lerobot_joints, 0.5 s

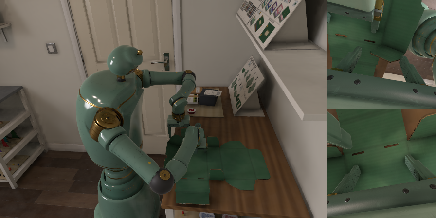R joints 73 32 -77 109 98 -78 1, 446 -11 18, -2 51 -86, 100 4 0, 100. L joints 97 19 -91 121 121 -109 49, 362 31 77, -2 0 -100, -100 -3 2, 85. Torso joints 238. Base. Camera 485 -972 845, -16 85 -51, 99 15 -7
{"right_j1.pos": 73.5, "right_j2.pos": 32.3, "right_j3.pos": -77.4, "right_j4.pos": 109.2, "right_j5.pos": 98.4, "right_j6.pos": -77.7, "right_j7.pos": 0.9, "right_grip.pos": 91, "left_j1.pos": 97.0, "left_j2.pos": 19.5, "left_j3.pos": -91.2, "left_j4.pos": 121.2, "left_j5.pos": 120.8, "left_j6.pos": -109.5, "left_j7.pos": 49.0, "left_grip.pos": 77, "t1.pos": 237.7, "forward.pos": 0.0, "left.pos": 0.0, "turn_left.pos": 0.0}

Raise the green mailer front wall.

{"right_j1.pos": 72.8, "right_j2.pos": 31.8, "right_j3.pos": -78.0, "right_j4.pos": 108.8, "right_j5.pos": 97.1, "right_j6.pos": -77.5, "right_j7.pos": 0.9, "right_grip.pos": 91, "left_j1.pos": 96.0, "left_j2.pos": 20.1, "left_j3.pos": -88.2, "left_j4.pos": 110.2, "left_j5.pos": 120.6, "left_j6.pos": -112.4, "left_j7.pos": 38.8, "left_grip.pos": 75, "t1.pos": 236.2, "forward.pos": 0.1, "left.pos": -0.1, "turn_left.pos": 0.0}
